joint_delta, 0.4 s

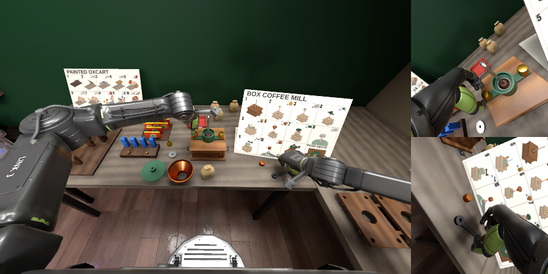R joints 88 81 -117 128 -152 50 -132, 409 -350 30, 10 -30 -95, 94 33 0, 16, tips 18 25 107, 17 68 108, 6 44 74, -10 40 66, -21 39 60. L joints 88 27 -90 99 52 -77 73, 545 50 134, 0 1 -100, -100 7 0, 30, tips 15 -25 124, 24 -70 125, 7 -70 125, -10 -40 66, -22 -39 59. Torso joints 369. Base. Head 0 47. Camera 102 -1 558, 69 0 -73, 0 -100 0

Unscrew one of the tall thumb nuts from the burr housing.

R499500500499499499501501t500501500i500500500m500500500r500500500l500500500 L491538504498545606333501t500500500i500500500r500500500l501499499 B500500500
